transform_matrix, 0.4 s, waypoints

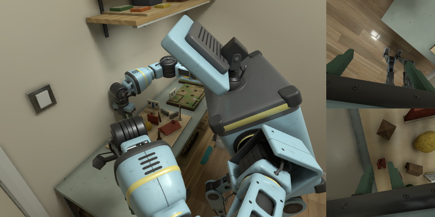R 597 -247 73, -6 -17 -98, -94 35 -1, 31. L 408 301 244, -1 0 -100, 0 -100 0, 110. Base. Camera 290 624 741, 10 -82 -56, -100 -9 -4
right matrix: -0.345 -0.937 -0.056 0.597 -0.922 0.349 -0.167 -0.247 0.176 -0.006 -0.984 0.073; gripper: 0.031
left matrix: 1.000 0.002 -0.006 0.408 0.002 -1.000 0.003 0.301 -0.006 -0.003 -1.000 0.244; gripper: 0.110
base: 0.000 0.000 0.000

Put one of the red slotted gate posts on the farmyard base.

right matrix: -0.345 -0.937 -0.056 0.594 -0.922 0.350 -0.167 -0.250 0.176 -0.006 -0.984 0.045
left matrix: 1.000 0.001 0.000 0.407 0.001 -1.000 -0.001 0.301 0.000 0.001 -1.000 0.245
base: 0.000 0.000 0.001
